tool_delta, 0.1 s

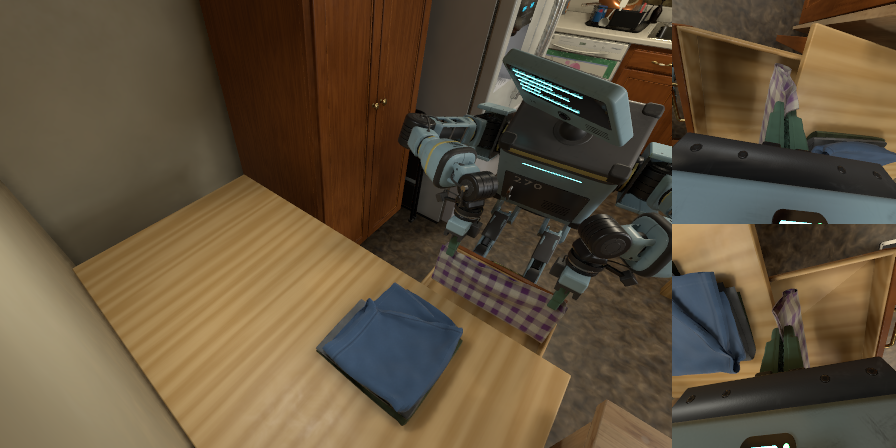R 313 706 626, -11 99 -13, 65 17 74, 3. L 516 704 452, -11 99 -12, -65 -16 -74, 3. Base. Camera 1644, -1 69 72, 100 2 0

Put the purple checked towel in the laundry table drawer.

R499505516499500500501 L500495516500500500501 B500500500
